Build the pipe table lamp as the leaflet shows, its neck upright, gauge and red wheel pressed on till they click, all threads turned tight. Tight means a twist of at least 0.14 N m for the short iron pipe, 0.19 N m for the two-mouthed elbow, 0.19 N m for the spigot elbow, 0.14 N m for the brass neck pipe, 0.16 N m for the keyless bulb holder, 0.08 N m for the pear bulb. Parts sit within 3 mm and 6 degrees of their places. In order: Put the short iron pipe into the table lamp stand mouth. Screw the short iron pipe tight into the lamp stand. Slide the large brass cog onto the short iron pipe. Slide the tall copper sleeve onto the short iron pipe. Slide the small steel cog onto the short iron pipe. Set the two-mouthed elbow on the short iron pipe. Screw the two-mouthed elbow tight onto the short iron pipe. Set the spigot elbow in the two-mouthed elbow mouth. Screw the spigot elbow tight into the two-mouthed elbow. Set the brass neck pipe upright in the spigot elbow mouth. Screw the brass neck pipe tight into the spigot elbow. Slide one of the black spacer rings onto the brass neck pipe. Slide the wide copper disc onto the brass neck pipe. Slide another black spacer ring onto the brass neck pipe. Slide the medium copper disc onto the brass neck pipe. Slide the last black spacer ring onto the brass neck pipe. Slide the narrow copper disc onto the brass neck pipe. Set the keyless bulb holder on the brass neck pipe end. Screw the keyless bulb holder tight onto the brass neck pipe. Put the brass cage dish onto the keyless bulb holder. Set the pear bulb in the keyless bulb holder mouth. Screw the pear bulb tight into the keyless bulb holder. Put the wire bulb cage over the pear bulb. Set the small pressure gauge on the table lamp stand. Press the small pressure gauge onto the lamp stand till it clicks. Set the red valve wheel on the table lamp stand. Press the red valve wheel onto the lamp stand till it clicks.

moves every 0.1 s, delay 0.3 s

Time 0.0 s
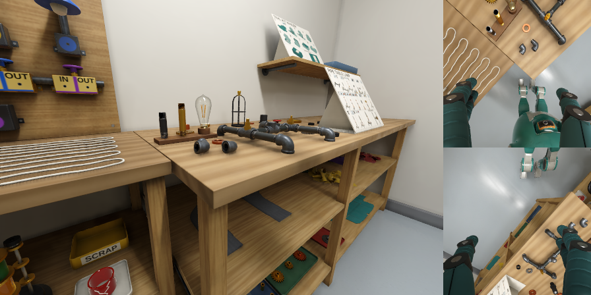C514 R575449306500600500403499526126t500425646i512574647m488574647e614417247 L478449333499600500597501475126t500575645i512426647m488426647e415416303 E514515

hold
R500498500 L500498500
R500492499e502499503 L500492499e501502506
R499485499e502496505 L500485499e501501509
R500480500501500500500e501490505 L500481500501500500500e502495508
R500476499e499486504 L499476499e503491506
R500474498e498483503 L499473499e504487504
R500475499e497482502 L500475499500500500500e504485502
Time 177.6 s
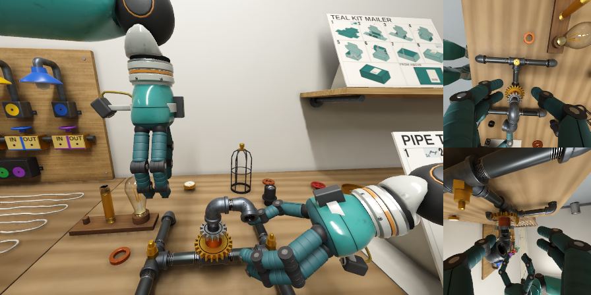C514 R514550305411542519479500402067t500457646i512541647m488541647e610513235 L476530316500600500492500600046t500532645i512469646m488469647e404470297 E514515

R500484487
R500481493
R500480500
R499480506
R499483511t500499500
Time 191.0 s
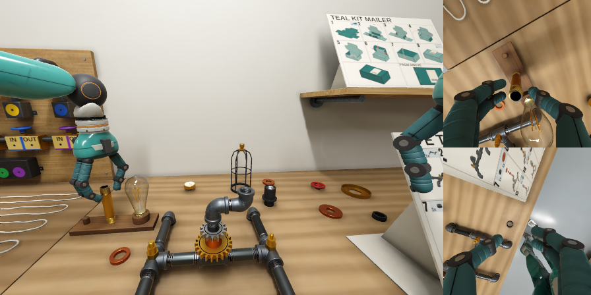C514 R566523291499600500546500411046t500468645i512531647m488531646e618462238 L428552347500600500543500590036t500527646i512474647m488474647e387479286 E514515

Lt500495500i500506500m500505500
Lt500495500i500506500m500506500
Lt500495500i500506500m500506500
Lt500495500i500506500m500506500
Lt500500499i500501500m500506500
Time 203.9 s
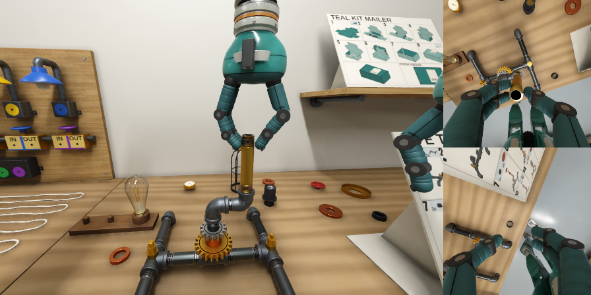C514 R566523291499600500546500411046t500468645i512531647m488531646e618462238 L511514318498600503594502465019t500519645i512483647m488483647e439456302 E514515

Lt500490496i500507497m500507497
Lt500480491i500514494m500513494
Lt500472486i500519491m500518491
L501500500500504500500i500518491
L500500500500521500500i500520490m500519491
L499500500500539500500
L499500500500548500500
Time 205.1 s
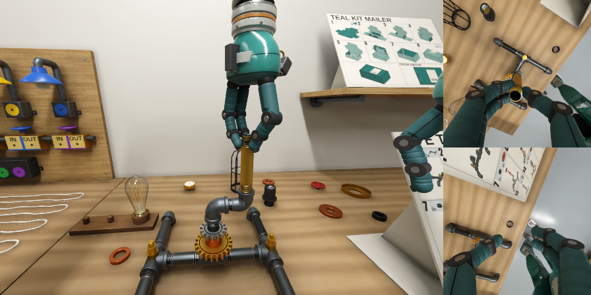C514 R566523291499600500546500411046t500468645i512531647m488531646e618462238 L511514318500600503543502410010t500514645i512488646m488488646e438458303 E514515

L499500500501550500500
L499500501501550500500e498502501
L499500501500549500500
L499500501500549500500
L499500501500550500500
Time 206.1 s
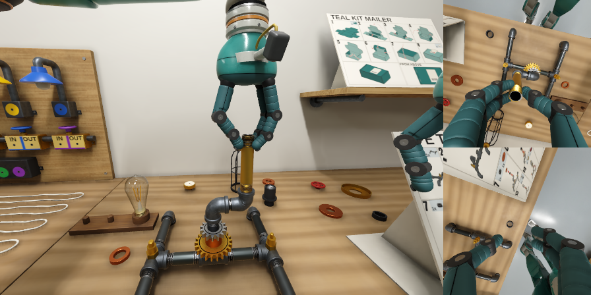C514 R566522291499600500546500411046t500468645i512531647m488531646e619462238 L511514318503600498401503485010t500514645i512488646m488488646e436463304 E514515

L500500501500549500500
L501500501501550500500e504499500
L501500500501550500500
L501500500501550500500
L501500501500550500500
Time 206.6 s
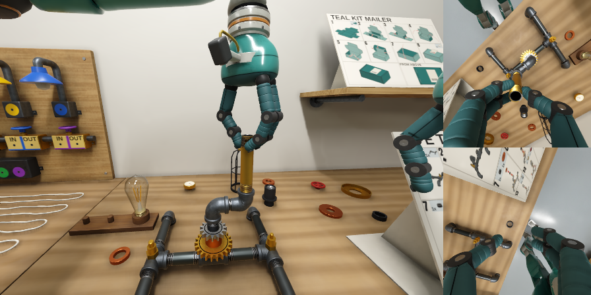C514 R566523291499600500546500411046t500468645i512531647m488531646e618462238 L511515319501600497428503569010t500514645i512488646m488487646e438465304 E514515

L501500501500550500500
L501500500501550500500e503499500
L501500499501547500500
L500499500500529500500
L500499500500511500500
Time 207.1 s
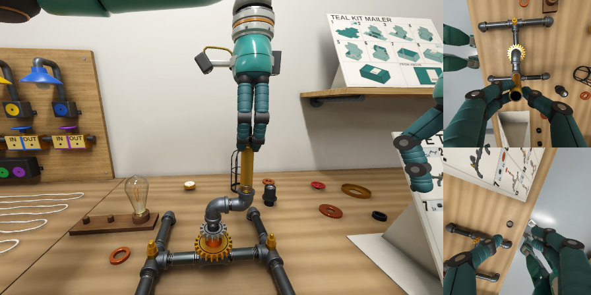C514 R566523291499600500546500411046t500468645i512531647m488531646e618462238 L511515319498600497513503599010t500514645i512488646m488487646e440466304 E514515

hold
hold
L500500500501520500500
L501500500501541500500
L501500499500549500500
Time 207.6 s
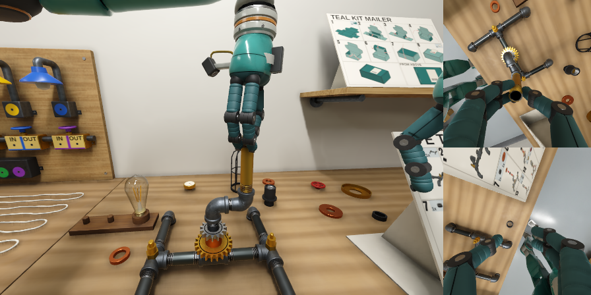C514 R566522291499600500546500411046t500468645i512531647m488531646e618462238 L511514319497600498547503588010t500514645i512488646m488488646e441465304 E514515

L500500499500546500500e499499500
L500500500500529500500
L500499500500511500500
hold
hold
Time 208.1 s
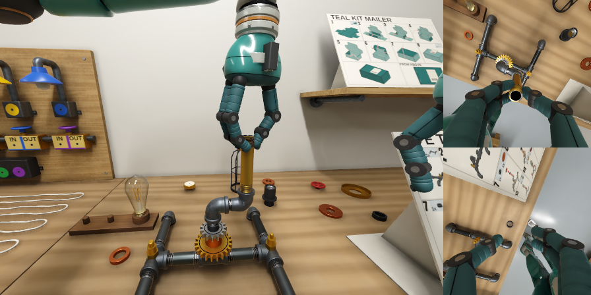C514 R566523291499600500546500411046t500468645i512531647m488531646e618462238 L512515319497600501593503537010t500514645i512488646m488488646e441466304 E514515

Lt500481491i500515493m500515493
L500500500500498499500t500493497i500505498m500505498
L500500500500491500500t500501500i500499500m500499500
L500500500500483500500t500502500i500498500m500498500
L500500501500469500500t500503500i500497500m500497500
L499500501500456500500t500503500i500496500m500497500
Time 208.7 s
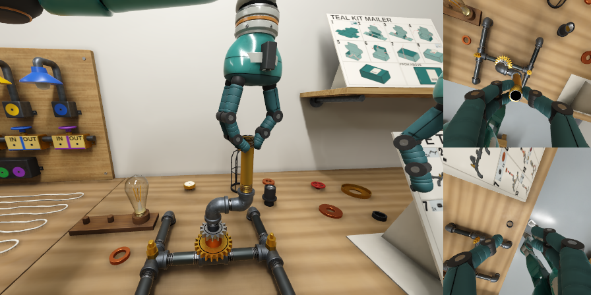C514 R566522291499600500546500411046t500468645i512531647m488531646e618462238 L512515319498600501593502536012t500515645i512487646m488487646e441466304 E514515

L499500500500450500500t500506500i500493500m500494500e499497500
L499500500500448500500t500504500
L499500501500448500500
L499500501500447500500i500499500
L499500500499448500500e497497499
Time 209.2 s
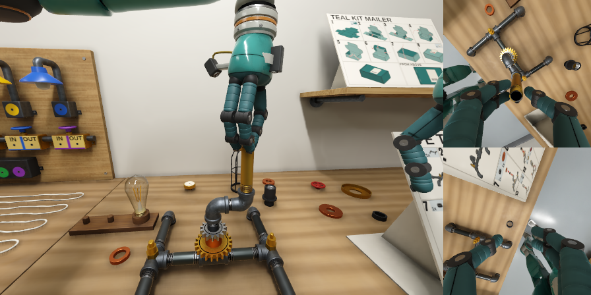C514 R566523291499600500546500411046t500468645i512531647m488531646e618462238 L511514319498600499547502588023t500521645i512481647m488481647e440466304 E514515

L499500500499448500500
L499499500500448500500
L499501499500447500500
L500500499500448500500e496496500
L500500500500448500500
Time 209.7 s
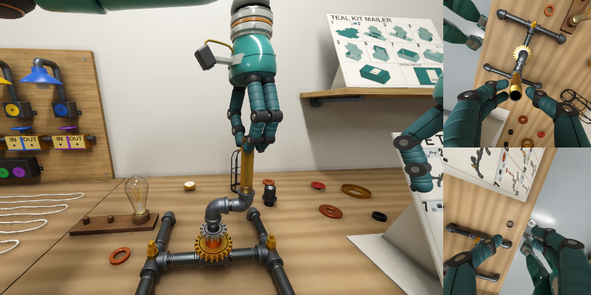C514 R566523291499600500546500411046t500468645i512531647m488531646e618462238 L511515319500600497454502589027t500522645i512478647m488478647e439465303 E514515

L500499499500448500500
L499500499499449500500
L500500499499449500500e497495499
L500500499500448500500
L500499499500448500500
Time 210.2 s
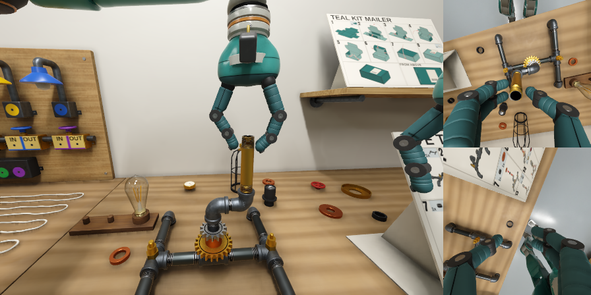C514 R566523291499600500546500411046t500468645i512531647m488531646e618462238 L511515319502600499401502511027t500522645i512479647m488478647e437464303 E514515

L500501499500448500500
L501500500500448500500e500494499
L501499500500448500500
L501499499500448500500
L501501499500448500500
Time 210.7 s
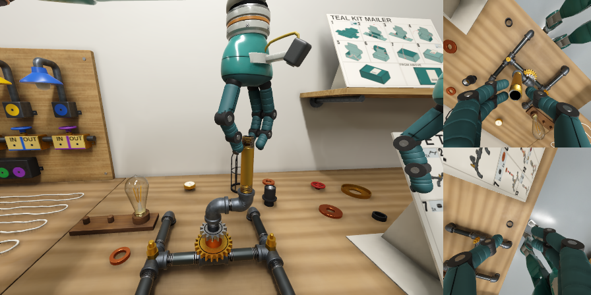C514 R566523291499600500546500411046t500468645i512531647m488531646e618462238 L511515318503600501434502425027t500522645i512479647m488478647e436462303 E514515

L501500500500448500500e503494499
L501500500500448500500
L501500500500448499500
L501500500500448499500
L501500501499448500500e504493499
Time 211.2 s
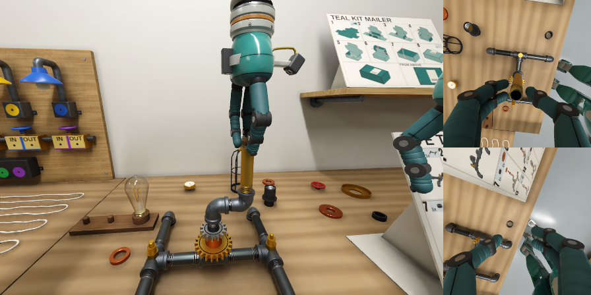C514 R566523291499600500546500411046t500468645i512531647m488531646e618462238 L511515318500600503525503403027t500522645i512479647m488478647e437459303 E514515

L501500501499452500500t500496500i500504500m500504500
L501500501500470500500t500495500i500505500m500505500
L500500500500489500500i500505500m500505500
Lt500495500i500505500m500505500
Lt500495500i500505500m500505500
